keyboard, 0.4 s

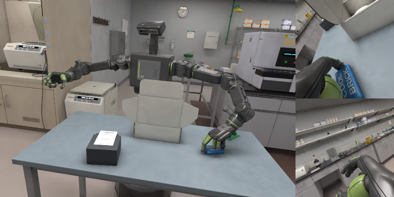R -444 262 902, 33 34 -88, -82 -36 -45, 39, tips 15 20 124, 24 74 125, 6 74 125, -10 40 66, -21 39 60. L 344 478 748, -1 100 -1, 97 1 23, 85, tips 15 2 125, 24 -98 126, 6 -97 125, -10 -40 63, -21 -39 57. Base. Camera 1342, 2 31 95, 100 -7 0

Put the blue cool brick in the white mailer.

L> a1 r12 w1 x15 ring 0 0 -3 little 1 0 -2
